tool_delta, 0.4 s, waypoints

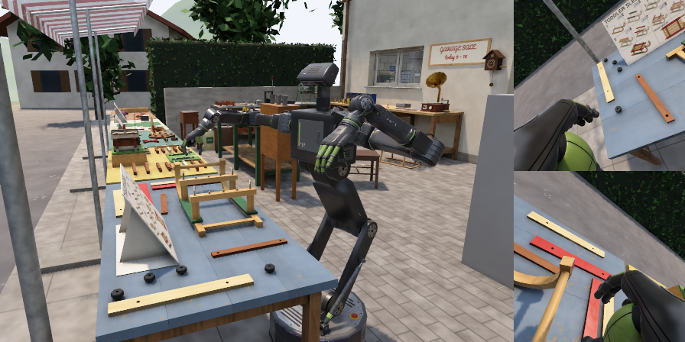R -342 382 1852, -2 100 0, -99 -2 -14, 56, tips 14 11 124, 23 81 125, 7 82 125, -10 40 66, -21 39 59. L 245 280 1130, 0 100 0, 85 0 52, 96, tips 15 12 123, 21 -106 124, 4 -106 125, -13 -107 122, -28 -104 102. Base. Camera 592, 0 25 97, 100 0 0

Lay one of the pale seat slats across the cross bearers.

R444519501501498551500t500500500r500501499l500500500 L500500500 B500500500
